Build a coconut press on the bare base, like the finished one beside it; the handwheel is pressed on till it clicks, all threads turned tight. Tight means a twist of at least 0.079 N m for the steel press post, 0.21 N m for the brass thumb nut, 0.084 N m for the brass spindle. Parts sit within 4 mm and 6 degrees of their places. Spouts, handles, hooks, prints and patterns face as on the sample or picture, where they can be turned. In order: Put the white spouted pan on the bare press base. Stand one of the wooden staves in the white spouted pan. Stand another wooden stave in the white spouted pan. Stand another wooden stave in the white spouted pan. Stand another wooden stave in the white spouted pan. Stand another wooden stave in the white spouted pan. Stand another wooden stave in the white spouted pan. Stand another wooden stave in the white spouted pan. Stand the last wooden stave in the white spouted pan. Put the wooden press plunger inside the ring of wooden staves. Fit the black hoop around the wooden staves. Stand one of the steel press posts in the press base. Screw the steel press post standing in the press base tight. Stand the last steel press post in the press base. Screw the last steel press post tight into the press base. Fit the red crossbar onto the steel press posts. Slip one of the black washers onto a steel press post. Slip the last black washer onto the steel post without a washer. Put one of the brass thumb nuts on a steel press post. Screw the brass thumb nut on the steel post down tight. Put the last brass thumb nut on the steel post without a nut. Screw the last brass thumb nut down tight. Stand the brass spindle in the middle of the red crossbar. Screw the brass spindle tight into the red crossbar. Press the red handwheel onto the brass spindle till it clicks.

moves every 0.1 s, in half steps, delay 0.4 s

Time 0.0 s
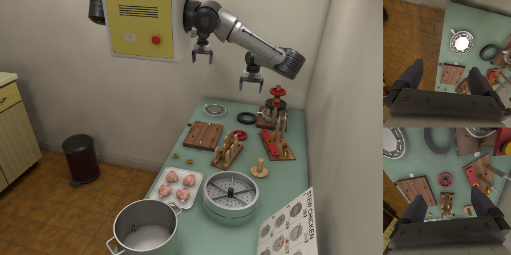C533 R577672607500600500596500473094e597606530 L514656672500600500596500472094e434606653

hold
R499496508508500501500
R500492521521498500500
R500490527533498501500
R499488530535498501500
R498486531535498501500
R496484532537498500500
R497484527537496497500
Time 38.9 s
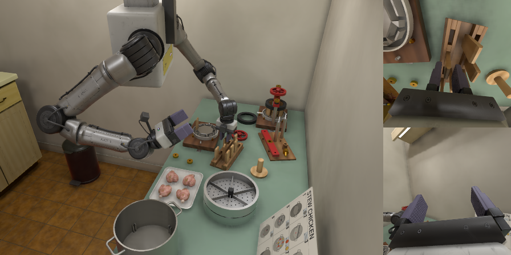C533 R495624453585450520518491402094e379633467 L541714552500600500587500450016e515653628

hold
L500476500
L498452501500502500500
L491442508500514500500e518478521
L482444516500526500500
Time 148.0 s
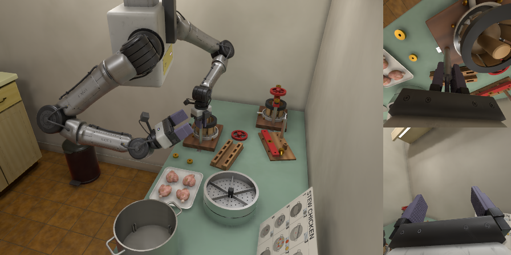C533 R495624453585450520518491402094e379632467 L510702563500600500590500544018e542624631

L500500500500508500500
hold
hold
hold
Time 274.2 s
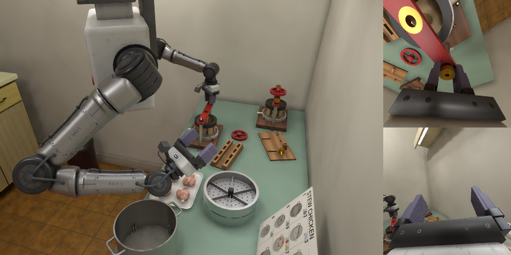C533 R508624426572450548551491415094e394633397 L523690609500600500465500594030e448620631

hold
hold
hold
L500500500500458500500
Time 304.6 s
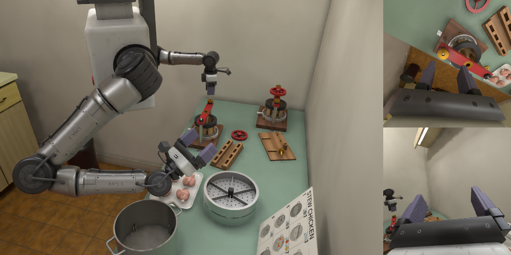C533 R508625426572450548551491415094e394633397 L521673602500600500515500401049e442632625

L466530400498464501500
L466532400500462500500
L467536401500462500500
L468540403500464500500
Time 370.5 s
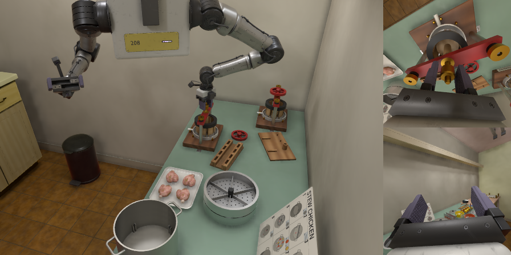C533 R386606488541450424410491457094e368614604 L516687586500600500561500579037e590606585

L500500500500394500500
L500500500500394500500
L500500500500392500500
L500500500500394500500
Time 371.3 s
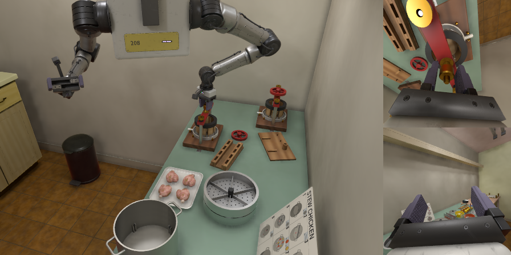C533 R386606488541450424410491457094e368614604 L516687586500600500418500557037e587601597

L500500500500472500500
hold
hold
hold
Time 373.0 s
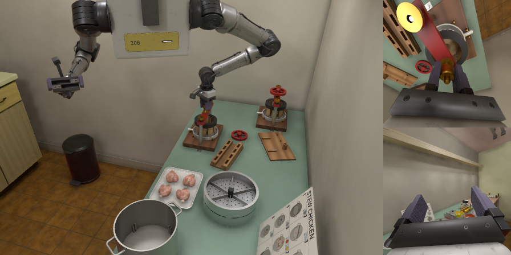C533 R386606488541450424410491457094e368614604 L516687586500600500461500592028e589604592

L499500498500608500500
L499500498500608500500
L500500497500608500500
L497500497500608500500
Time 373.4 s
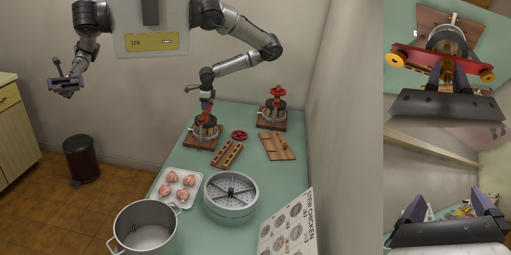C533 R386606488541450424410491457094e368614604 L516688586500600500542500591028e590606586

L497500497500610500500
L497500497500608500500e502514466
L497500497500608500500
L497500497500608500500
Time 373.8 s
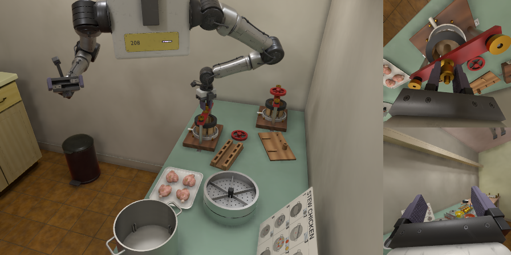C533 R386606488541450424410491457094e368614604 L516688587500600500595500531028e591609580

L497500497500610500500
L497500497500610500500
L497500497500600500510
L497500497500566500509
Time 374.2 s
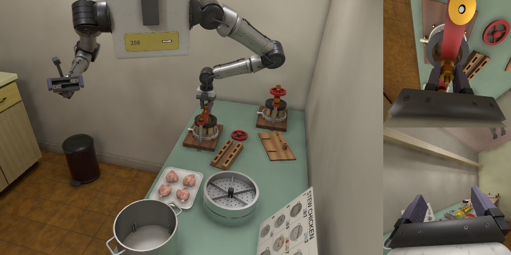C533 R386606488541450424410491457094e368614604 L517688587500600500588500452028e591611574

L496500498500528500500
L496500498500508500500
hold
hold
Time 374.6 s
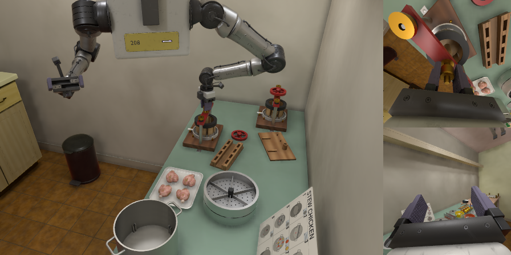C533 R386606488541450424410491457094e368614604 L517688586500600500536500407028e591614568

hold
hold
hold
L500500500500454500500
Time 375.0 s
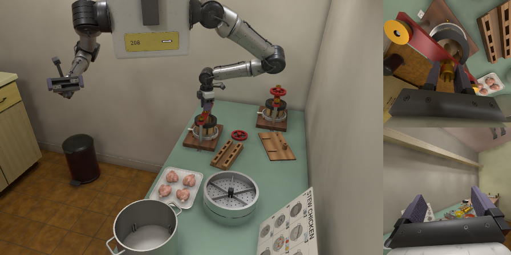C533 R386606488541450424410491457094e368614604 L516688586500600500532500405037e591614567

L500500500500408500500
L501498502500394500500
L500500500500392500500
L500500500500392500500e500490524
L500500500500392500500
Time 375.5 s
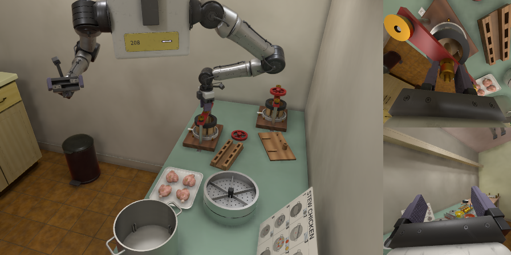C533 R386606488541450424410491457094e368614604 L516688586500600500554500416037e591613571

L499500498500392500500
L500500500500392500500
L500500500500392500500
L501500502500390500500
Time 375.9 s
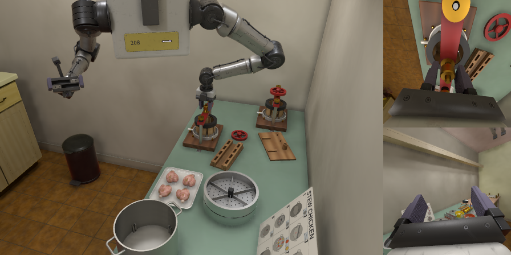C533 R386606488541450424410491457094e368614604 L516688586500600500598500482037e591610577

L500500500500392500500
L500500500499392498500
L500498500499392498500
L500500500500392500500e497492521
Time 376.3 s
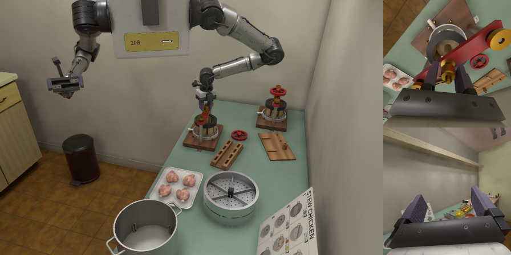C533 R386606488541450424410491457094e368614604 L516688586500600500580500560037e590608583

L500500500500392500500
L500500500500394500500
L498500501500392500500
L500500500500392500500
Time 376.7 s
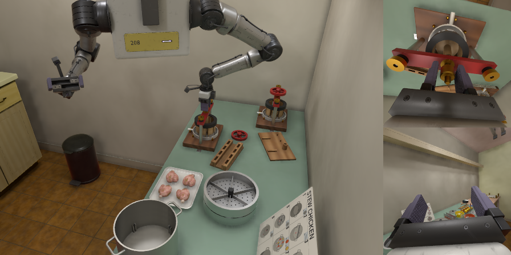C533 R386606488541450424410491457094e368614604 L516688586500600500510500599037e589605589

L500500500500392500500
L500500500500392500500
L500500500500392500500e488486529
L500500500500400500463
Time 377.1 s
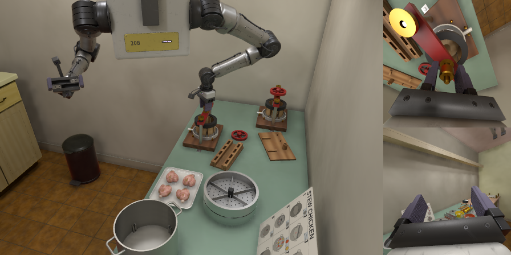C533 R386606488541450424410491457094e368614604 L516688586500600500434500575037e587603595

L500500500499434498500
L500500500499470498500
hold
hold
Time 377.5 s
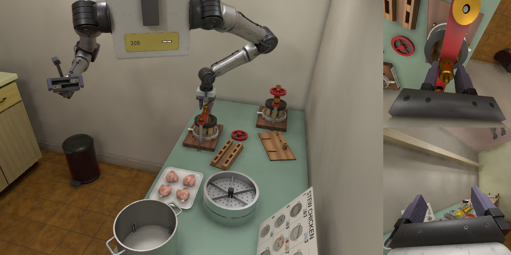C533 R386606488541451424410491457094e368614604 L516688586500600500400500504037e584600602

hold
hold
hold
hold
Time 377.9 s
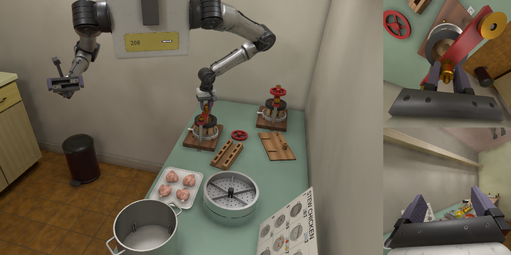C533 R386606488541450424410491457094e368614604 L516688586500600500402500482028e584599604

L497500500501546502500
L497500500501592502500
L497500500501610502500
L497500500501610502500
L497500500501610502500
L497500500501612502500e514516461
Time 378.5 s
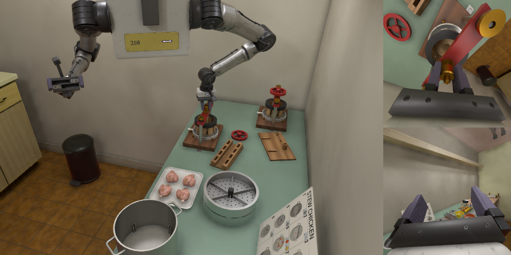C533 R386606488541450424410491457094e368614604 L516688586500600500400500505028e585601601

L499500498501612502500
L499500498501610502500
L499500498500612500500
L499500498500612500500
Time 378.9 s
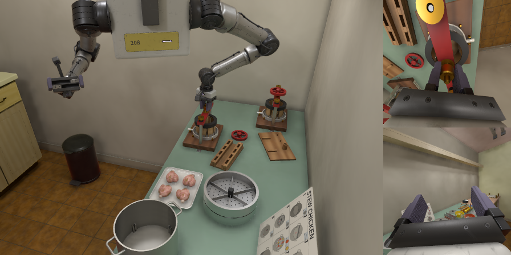C533 R386606488541450424410491457094e368614604 L516689586500600500435500576028e588604593

L499500498500610500500
L499500498500610500500
L499500498500612500500
L499500498500612500500
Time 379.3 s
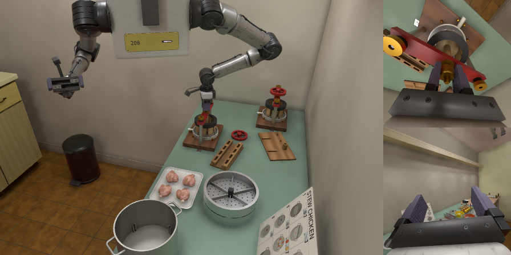C533 R386606488541450424410491457094e368614604 L516689586500600500513500599028e589606587

L499500498500610500500e504516465
L497500497500610500500
L497500497500612500500
L497500497500612500500
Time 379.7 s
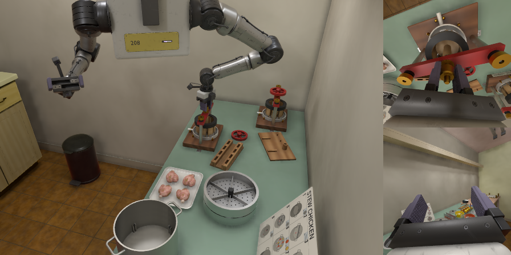C533 R386606488541450424410491457094e368614604 L516689586500600500581500558028e590609582

L497500497500610500500
L497500497500610500500
L497500497500612500500
L497500497500604500510
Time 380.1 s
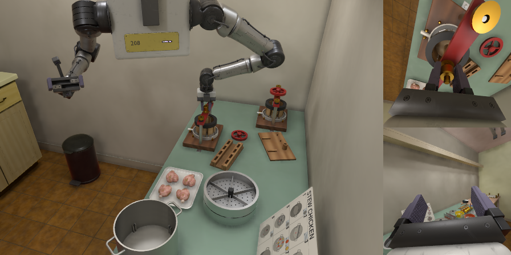C533 R386606488541450424410491457094e368614604 L516689586500600500598500479028e591612575

L497500497500570500500
L497500497500532500500
hold
hold
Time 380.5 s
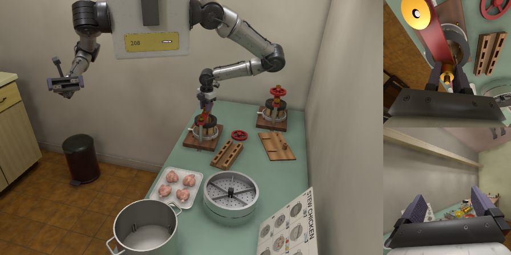C533 R386606488541450424410491457094e368614604 L517690586500600500552500414028e591614568

hold
hold
hold
hold
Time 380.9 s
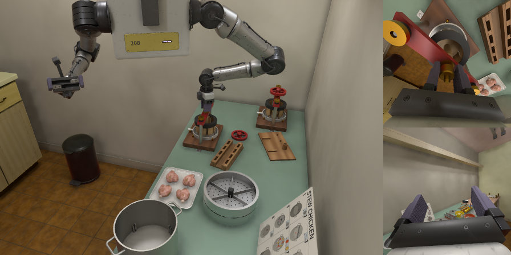C533 R386606488541450424410491457094e368614604 L516690586499600500531500405038e591615567

L500500500500454500500
L500500500500408500500
L500498503500394500500
L500498500500392500500e500488527
L500500500500392500500
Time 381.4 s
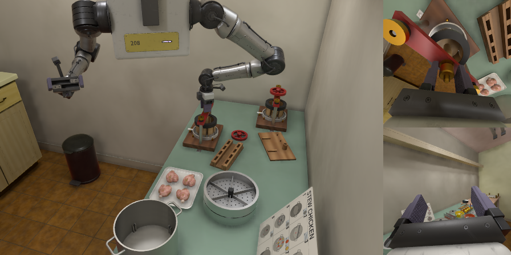C533 R386606488541450424410491457094e368614604 L516690586500600500535500406038e591615568

L500500500500392500500
L500500503500392500500
L500500500499392498500
L500500500499392498500
